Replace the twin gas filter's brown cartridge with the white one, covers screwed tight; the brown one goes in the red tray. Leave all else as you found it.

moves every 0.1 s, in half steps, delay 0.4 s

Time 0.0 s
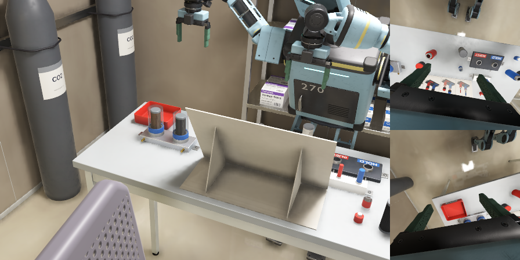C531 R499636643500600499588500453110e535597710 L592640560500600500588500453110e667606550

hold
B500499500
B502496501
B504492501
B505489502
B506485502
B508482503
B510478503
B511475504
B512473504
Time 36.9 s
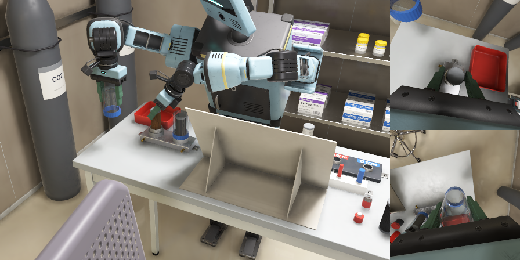C531 R433658554500600500408500538056e425622629 L465679574447582522538500593036e570623552

hold
L500482500
L500460500
L500440500
L500436504
L499452522e500468517
L502476546
L502502574
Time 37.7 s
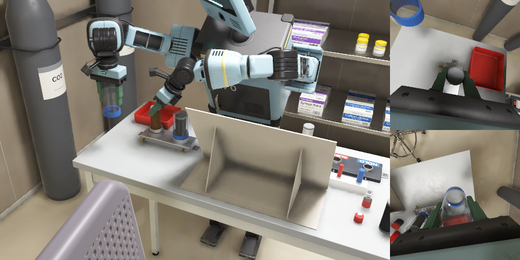C531 R433658554500600500408500538056e425622629 L465674574447582522538500593036e571621552

L501522594
L502538602
L503548595
L504558567
L501562538e476514509
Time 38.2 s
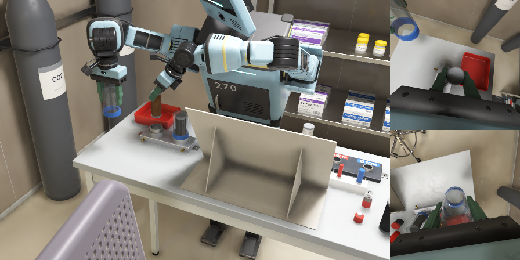C531 R433658554500600500408500538056e425622629 L465666586447582522538500593036e569612558

L502548516e484522497
L502532506e490514497
L500514500e496504500
hold
hold
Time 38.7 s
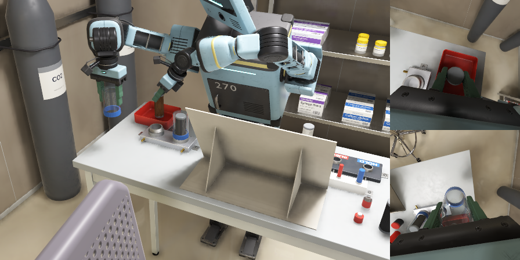C531 R433658554500600500408500538056e425622629 L465681605447582522538500593036e562611564

hold
hold
L500502500
L500504500
L500506500
L500500500
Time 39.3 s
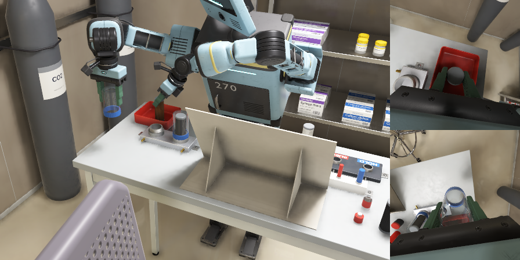C531 R433658554500600500408500538056e425622629 L465683605447582522538500593036e562612564

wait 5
L500500500500500500522
hold
hold
hold
L511500496500500500506
L531498486
L557494475
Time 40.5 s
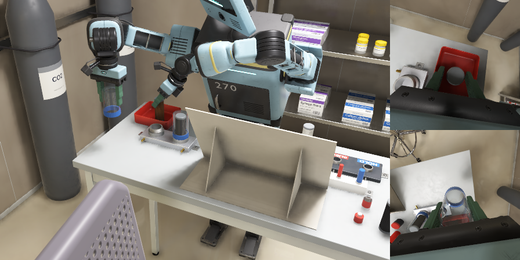C531 R433658554500600500408500538056e425622629 L465683605447582522538500593057e562612564

L584492462
L604492453
L613492449
L615492449e623520446
L615494449e631530451
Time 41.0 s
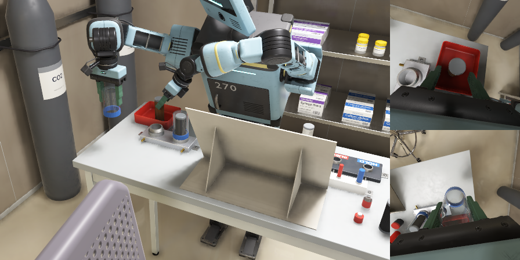C531 R433658554500600500408500538056e425622629 L472683602447582521538500593064e568609561

L616494446e636526469
L617492448
L617492452e646558484
L617494454e647566499
L620494455e647558522
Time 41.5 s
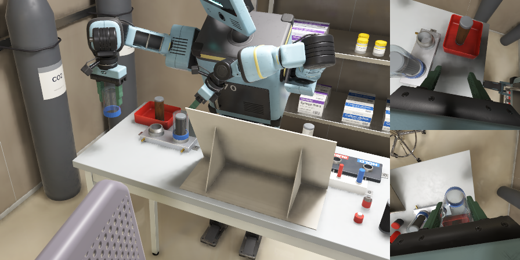C531 R433658554500600500408500538056e425622629 L502680588446582521538501593064e600610549

L620492462e641554541
L622492465501502497500e635564554
L623492469e627576566
L626492470e615574581
L626492470e605568593
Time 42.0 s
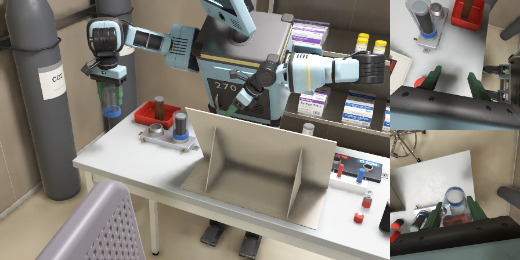C531 R433658554500600500408500538056e425622629 L535678575446582521537501593064e640623549

L626492470e588564598
L626492470
L622492472
L615492472
L596494477
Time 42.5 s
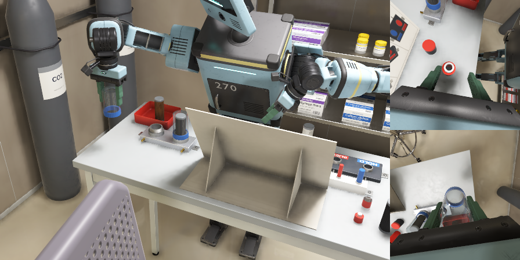C531 R433658554500600500408500538056e425622629 L569675567446582522538500593064e674642569

L570496482
L543496488
L518498496
hold
hold
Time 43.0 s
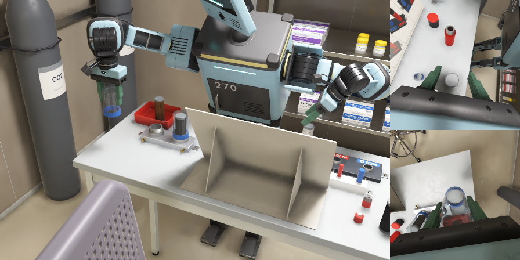C531 R433658554500600500408500538056e425622629 L600673560446582522538501593064e687656593

L499512492
L495526487
L482540496
L471548509
L474540512
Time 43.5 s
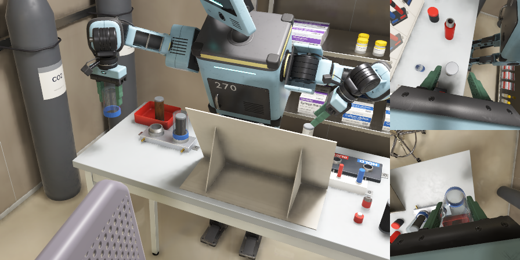C531 R433658554500600500408500538056e425622629 L605673559447582522538500592064e688657595

L486524507
L494510502
hold
hold
L500500500500500500460
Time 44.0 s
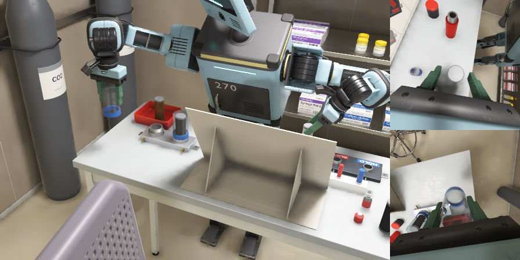C531 R433658554500600500408500538056e425622629 L600684559447582522538500592064e688656595

L500500500500500500460
L500500500500500500460
L498500501500500500460
L498500501500500500464
hold
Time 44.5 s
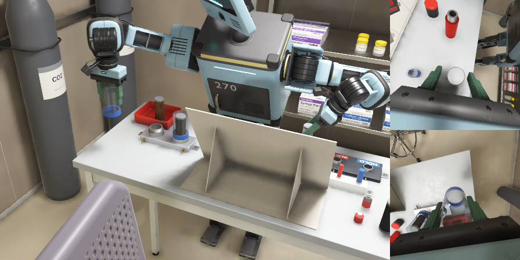C531 R433658554500600500408500538056e425622629 L600684559447582522538500592054e688656595

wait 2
L500480500
L498454501
L488426502
L474408505
L447414513
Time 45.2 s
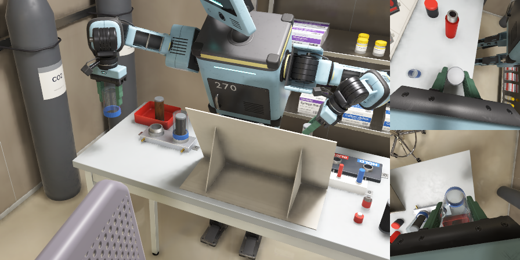C531 R433658554500600500408500538056e425622629 L599684559447582522538500592035e688656595

L422432520
L398462525
L385486530
L381498531e432448421
L381500531e418444424
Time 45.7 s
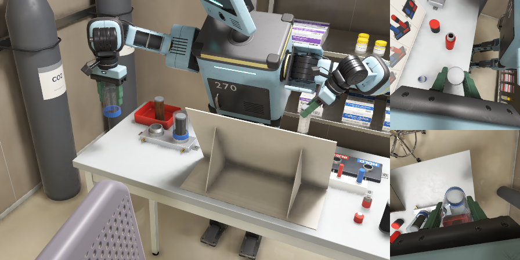C531 R433658554500600500408500538056e425622629 L591663561448582522538500592035e682648580

L381500531e404444427
L380500532e394444433
L379500530
L379500530
L379500530e378454464
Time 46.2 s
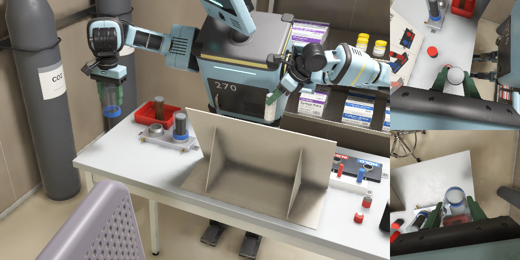C531 R433658554500600500408500538056e425622629 L563660568448582522539499592035e666636562

L381500529e375456478
L379500524e374464487
L377500518e373474496
L377502507e377486503
L375502495
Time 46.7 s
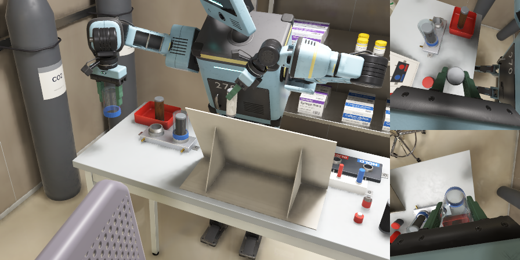C531 R433658554500600500408500538056e425622629 L529660577448582523539499592035e634621547

L375500485499498503500
L378502475
L385504466
L395510464
L426528472
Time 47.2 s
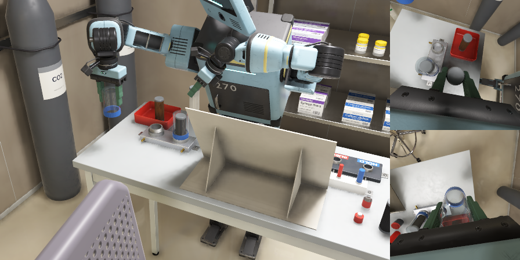C531 R433658554500600500408500538056e425622629 L492660581448582523539499592035e593616546

L456546480
L481550488
L495542493e495512498
L501532497
L502522499
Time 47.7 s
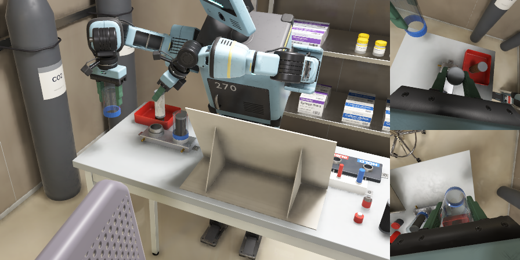C531 R433658554500600500408500538056e425622629 L467663575448582523538499592035e573623550

L500512500
hold
hold
hold
L502514499
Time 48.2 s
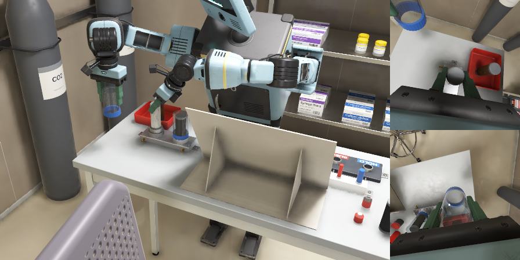C531 R433658554500600500408500538056e425622629 L465673574447582522538500593035e571627550

L502528499
L499528498
L499520498
hold
L502506499
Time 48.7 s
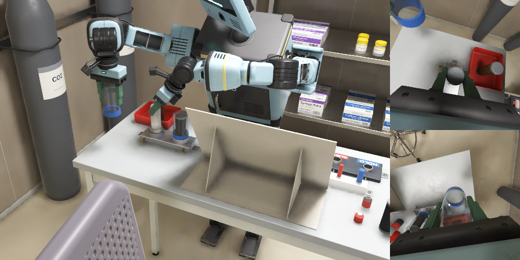C531 R433658554500600500408500538056e425622629 L465676574447582522538500593035e571628549

L502506499499500498500
hold
L500500500500500500500
hold
hold
hold
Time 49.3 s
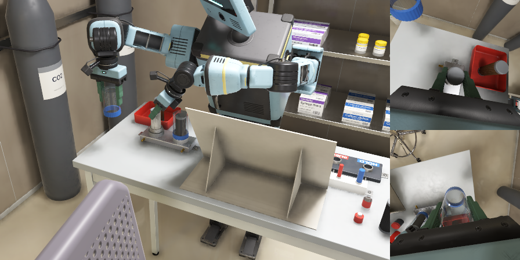C531 R433658554500600500408500538056e425622629 L465679574446581522538500593035e571630549

L500500500500500500523
hold
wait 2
L500500500500500500506
L504488499499500498500
L512474498
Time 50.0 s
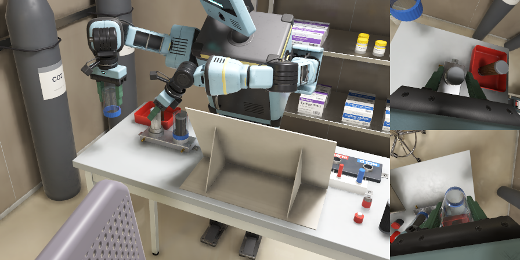C531 R433658554500600500408500538056e425622629 L465679574446581522538500593058e571630549

R514496508500498500500 L537462495
R534492517500496500500 L565458491
R560488529500494500500 L589462488
R580484538502492499500 L604472487
R594480546502490499500 L610478487e608482481
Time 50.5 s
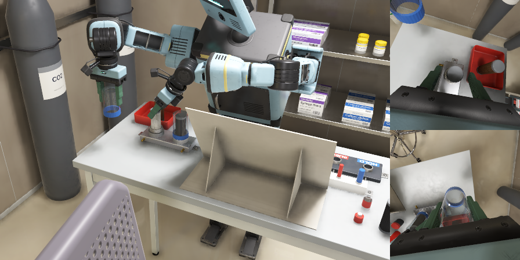C531 R433658554500600500408500538056e425622629 L467675573447582522538500592064e572628549

R600480550500490500500 L611478489
R592488547500490500500 L605480489
R576498538502490499500 L594482489
R550526524501490497500e497508497 L574488492
R526552512501490497500e488526496 L551492494
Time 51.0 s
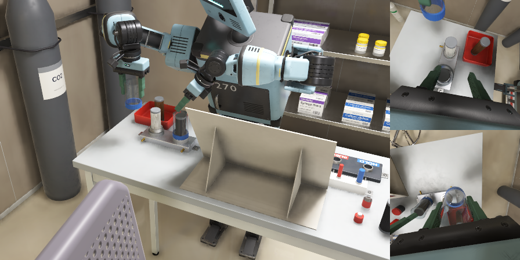C531 R453654564500600500405500531056e424619633 L493667570447582521538500593064e596622543

R508572505501492497500 L525496497
R501578502500492500500 L508500499
R500574504496490501500
R501568508490490502500
R501550508487492500500
